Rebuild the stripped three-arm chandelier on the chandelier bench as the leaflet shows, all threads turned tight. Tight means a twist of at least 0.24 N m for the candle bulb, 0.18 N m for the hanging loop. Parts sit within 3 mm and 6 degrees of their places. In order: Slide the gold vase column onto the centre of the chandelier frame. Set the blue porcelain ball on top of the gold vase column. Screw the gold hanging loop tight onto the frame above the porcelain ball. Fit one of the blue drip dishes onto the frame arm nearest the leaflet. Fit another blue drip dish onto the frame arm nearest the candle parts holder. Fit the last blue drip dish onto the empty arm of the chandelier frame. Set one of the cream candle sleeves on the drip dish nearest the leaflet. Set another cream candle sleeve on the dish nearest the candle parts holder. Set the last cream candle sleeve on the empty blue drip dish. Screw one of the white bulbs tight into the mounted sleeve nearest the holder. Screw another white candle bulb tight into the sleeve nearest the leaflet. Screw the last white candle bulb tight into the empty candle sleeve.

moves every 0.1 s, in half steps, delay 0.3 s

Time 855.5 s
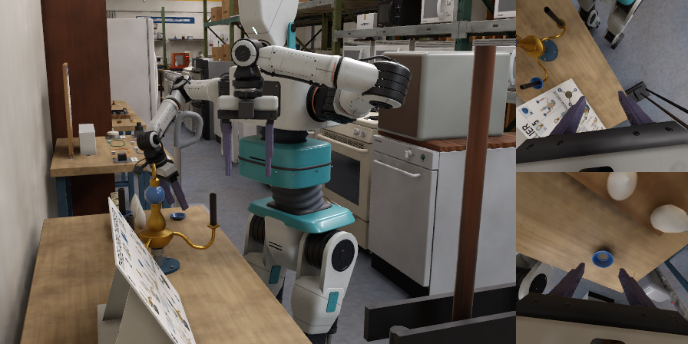C513 R429638719531591526436500577082e431538762 L495571551500600500600500491078e566519532

hold
hold
R500524500
R499548498
R499548498
R500534500
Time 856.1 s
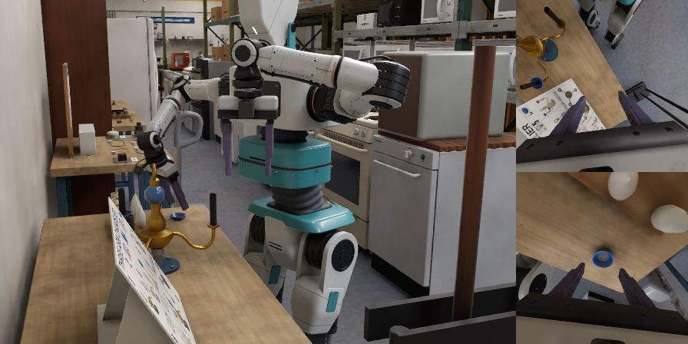C513 R429638719531591526436500577082e431538762 L495570551500600500600500491078e566519532

R503518500
R500506500
hold
hold
R500500500500500500469
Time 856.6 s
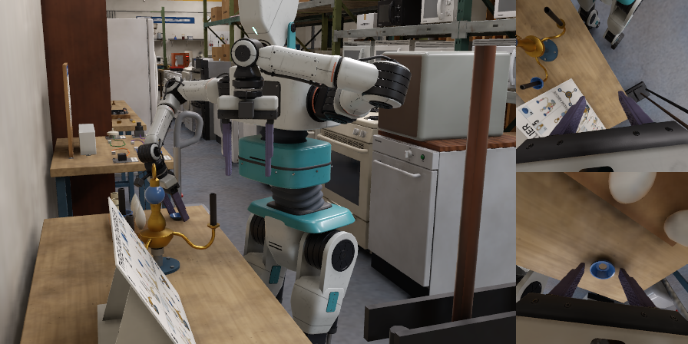C513 R429648719531591526436500577082e425539757 L495570551500600500600500491078e566519532

hold
hold
hold
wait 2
R500494500
R500472497
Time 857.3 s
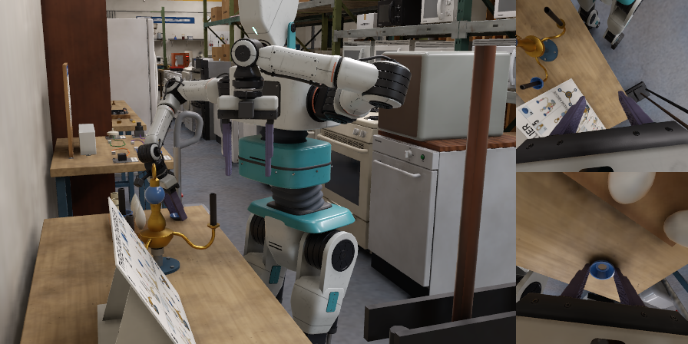C513 R429648719531591526436500577057e425539757 L495570551500600500600500491078e566519532

R503448490
R514430471
R523422447
R534430420
R543442398
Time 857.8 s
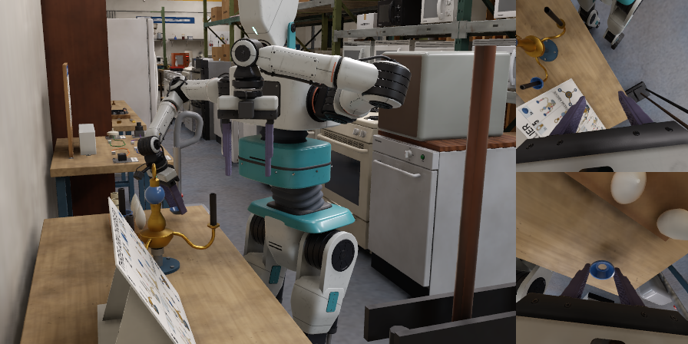C513 R430640717531592526436500577057e428538760 L495570551500600500600500491078e566519532

R546448392
R547450390
R547450390
R547450390
R546450389
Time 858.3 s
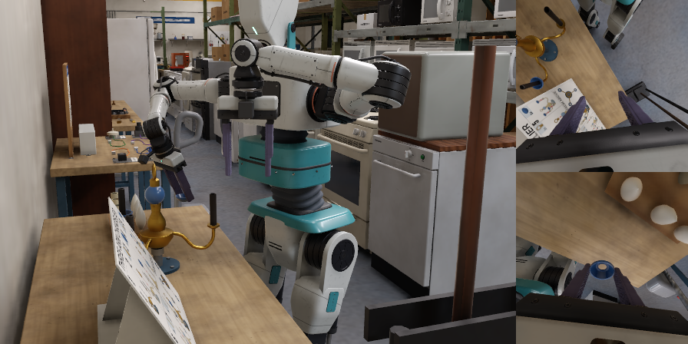C513 R440622692531591527436499577057e417537748 L495571551500600500600500491078e566519532

R546450389
R546450389e477478371
R547450390e490472372
R547448390e502474376
R547450390e513474383
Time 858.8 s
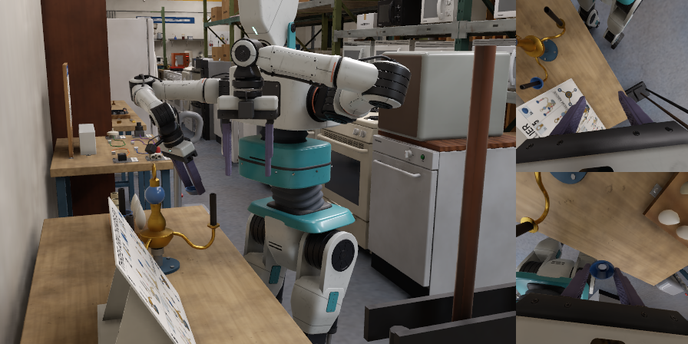C513 R452608662531591527436499577057e402534715 L495571551500600500600500491078e566519532

R544452393
R541456399
R534474420
R523494442
R513512466
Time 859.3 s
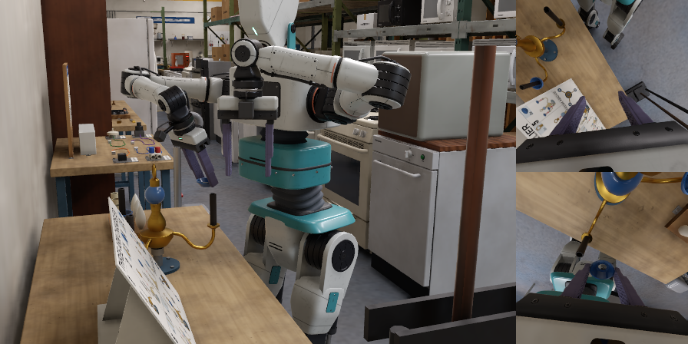C513 R465594632531591527436499577057e404527681 L495571551500600500600500491078e566519532

R505522487
R500518497
hold
hold
R500500500
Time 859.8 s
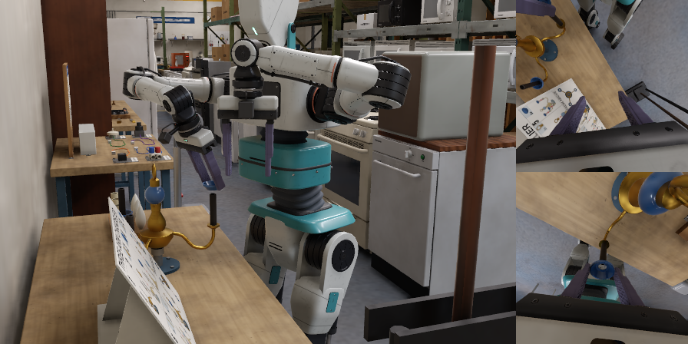C513 R469595621531591526436500577057e409527667 L495570551500600500600500491078e566519532

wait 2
R500502500
R502506499
R502508499
R500508500
R500510500
R500510500
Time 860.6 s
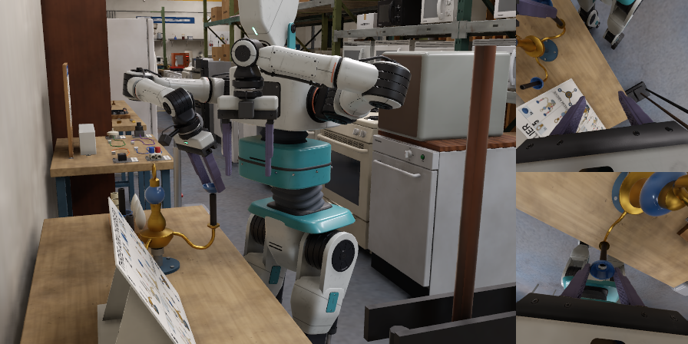C513 R469596621531591526436500577057e409527667 L495570551500600500600500491078e566519532

R500510500
R500510500
R500508500
hold
hold
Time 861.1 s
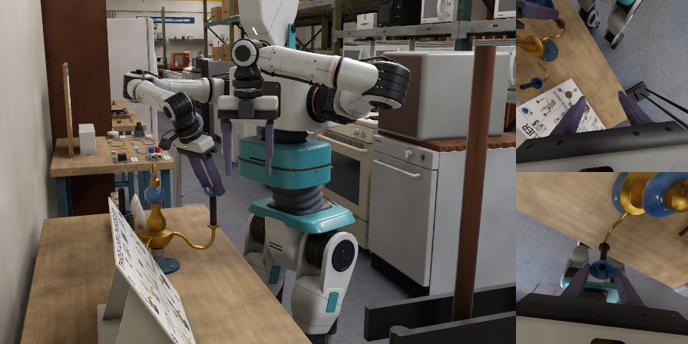C513 R469599621531591526436500577057e409529667 L495570551500600500600500491078e566519532

hold
R500518500
R500538500
R500554500
R500564500
R499564498
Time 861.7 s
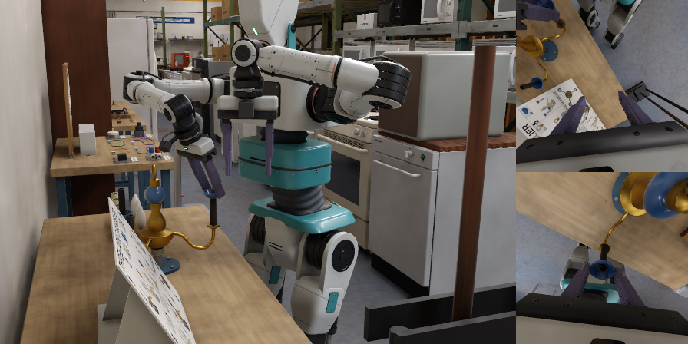C513 R469601621531591526436500577057e409530667 L495570551500600500600500491078e566519532

R500554500
R500538500
R500524500
hold
R500502500500500500521
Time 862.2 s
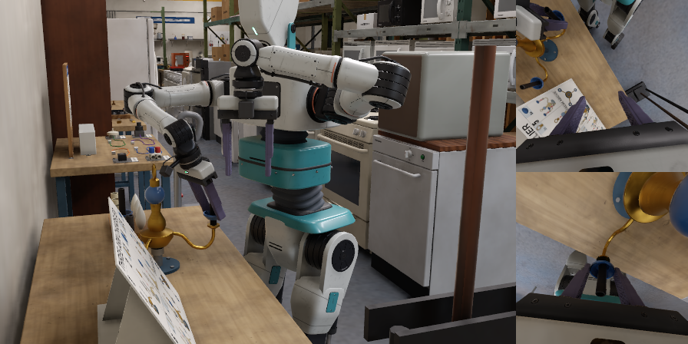C513 R469617621532591526436500577057e409539665 L495571551500600500600500491078e566519532

hold
hold
hold
hold
hold
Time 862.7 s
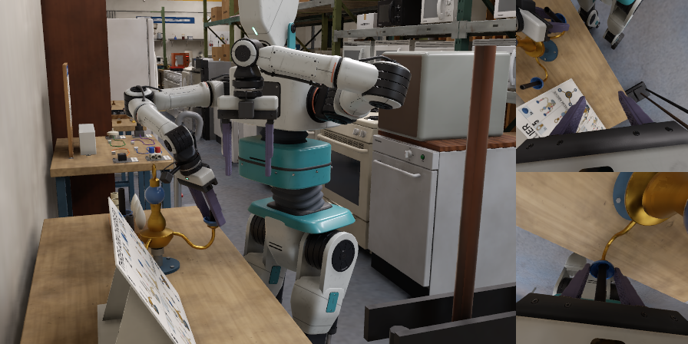C513 R469620621532591526436500577057e410540665 L495570551500600500600500491078e566519532

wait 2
R500474500
R498444501
R492416503498500501500
R483398510498498504471
R462410522495498506500
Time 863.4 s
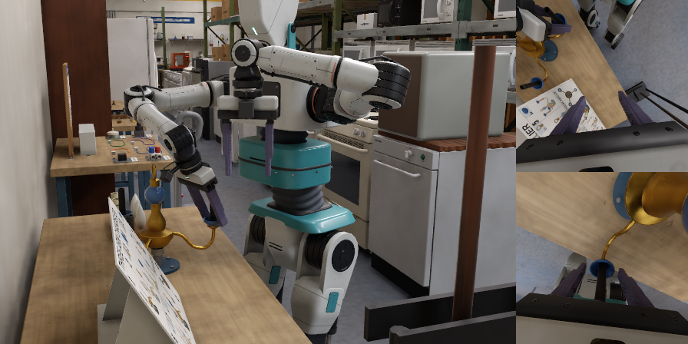C513 R469618621531591526436500577078e409539665 L495571551500600500600500491078e566519532

R439436536493498510500
R415470550489496513500
R400498559487494516500e477482602
R392514562487494516500e482492613
R390516563486496518500
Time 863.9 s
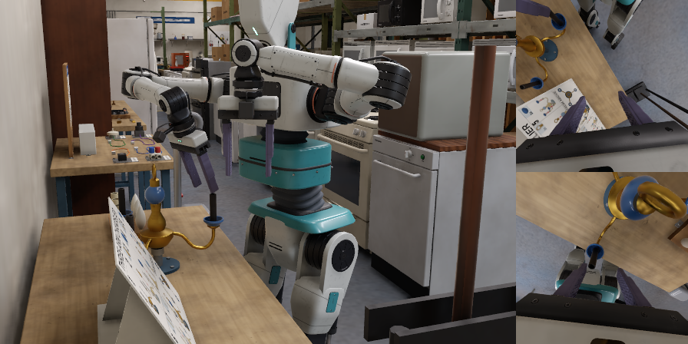C513 R461595626526594522435500576061e406526676 L495571551500600500600500491078e566519532

R390518563486496518500
R392518562486494518500
R392518562486494518500
R392516562486494518500
R392516562484496519500
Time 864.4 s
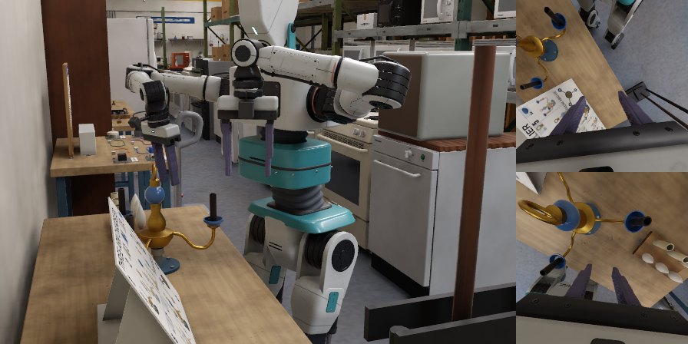C513 R432598643511599508432501573049e402525709 L495571551500600500600500491078e566519532

R394518561484496519500
R400526556486496518500
R411538551488496514500
R435556536491496511500
R461568521494498509500
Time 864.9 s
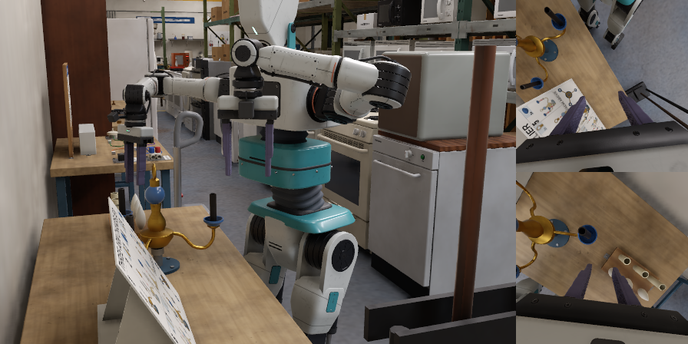C513 R402602660494600493428501570049e412532740 L495570551500600500600500491078e566519532

R483558510
R495538503
R500518500
hold
hold
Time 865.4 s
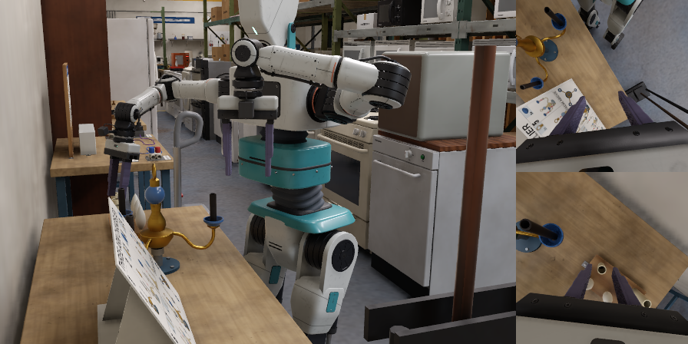C513 R387617669486598485426500568049e418536749 L495570551500600500600500491078e566519532

hold
hold
R500516500
R500536500e494500495
R500548500e490500490
R500548500
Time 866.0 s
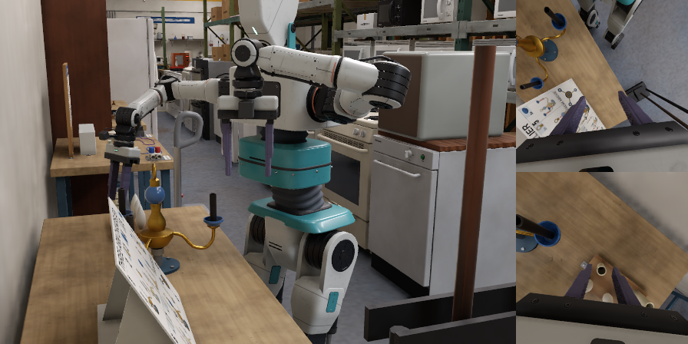C513 R387620669486598485426500568049e418536749 L495570551500600500600500491078e566519532

R500538500
R501526502
R502512499
hold
R500500500
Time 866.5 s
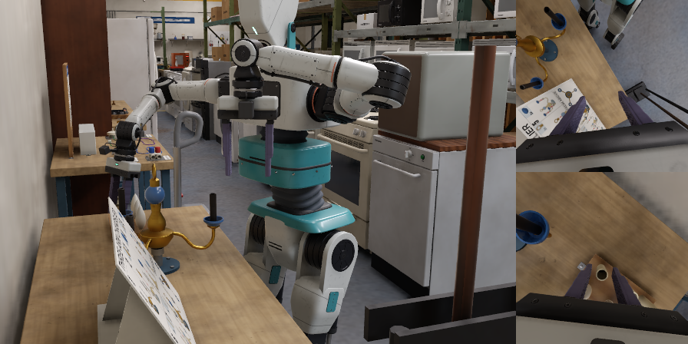C513 R387631669486598485426499568049e416537746 L495571551500600500600500491078e566519532

hold
R500500500499500498469
hold
hold
hold
hold
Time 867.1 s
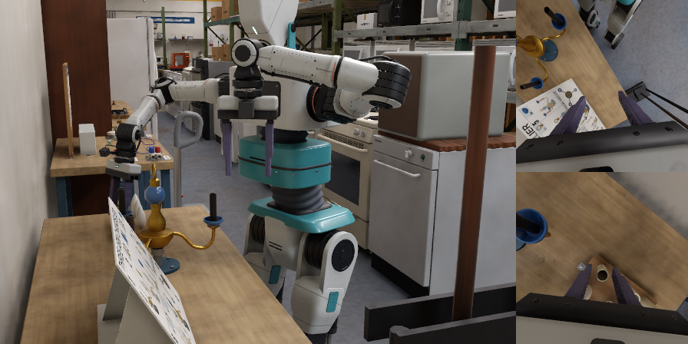C513 R387632669486598485427500568049e416538746 L495570551500600500600500491078e566519532

hold
R500496500
R500474500
R500446500
R500414500
R500392500
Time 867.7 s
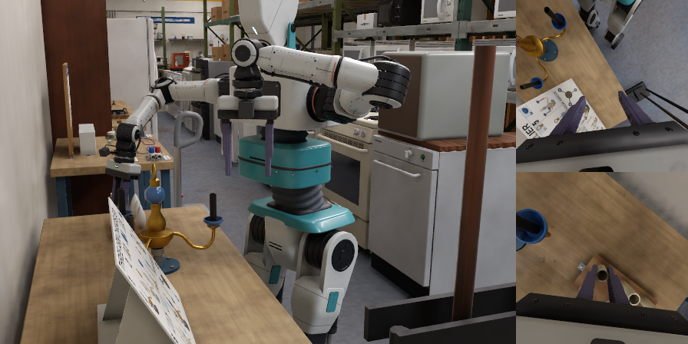C513 R387632669486598485427500568024e416538746 L495570551500600500600500491078e566519532

R500382497
R503380490
R511388470502496499500
R519404444500492500500e470470458
R527430417500488500500e457460432
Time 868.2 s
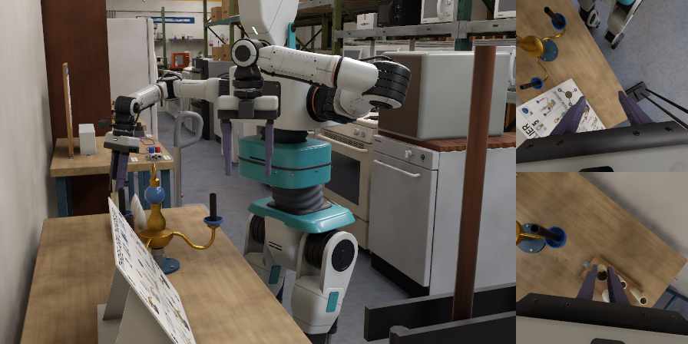C513 R387607669486598484427500568024e419535751 L495570551500600500600500491078e566519532

R535454397502484499500
R539474386500482500500
R540486383498482501500
R541488385498484501500
R541488385499484498500
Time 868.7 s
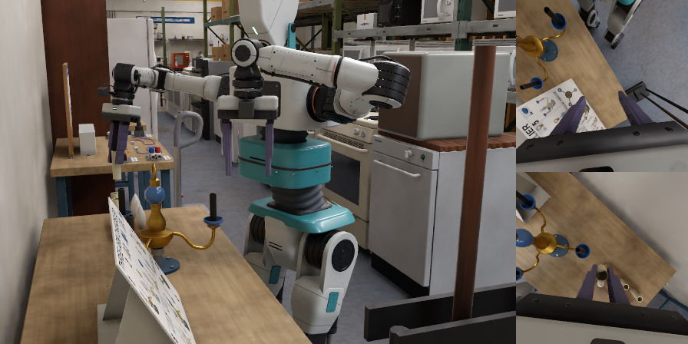C513 R393584651488598484421500561024e410526736 L495570551500600500600500491078e566519532

R541488382497482500500e488480390
R540488383498482501500e499478388
R540486383498482501500e507482389
R540486383497482500500
R540486383497484500500
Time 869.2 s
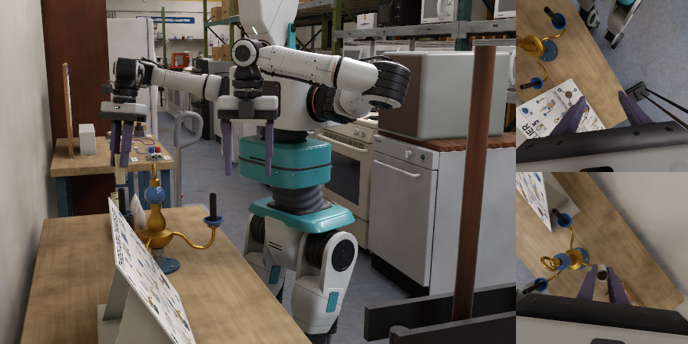C513 R404581619491598482412500547024e403520705 L495570551500600500600500491078e566519532

R538488385498484501500
R537490390497484502500
R535498397497484502500
R525518421498488501500
R515538448498492501500
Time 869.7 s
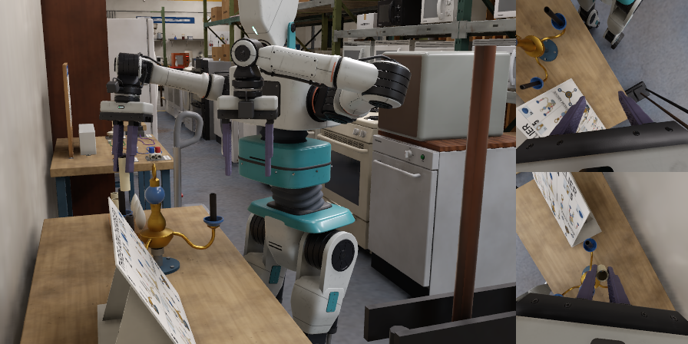C513 R415577586494598482405500532024e408517673 L495570551500600500600500491078e566519532

R506540474
R500530490
R499516498
R498506501
hold
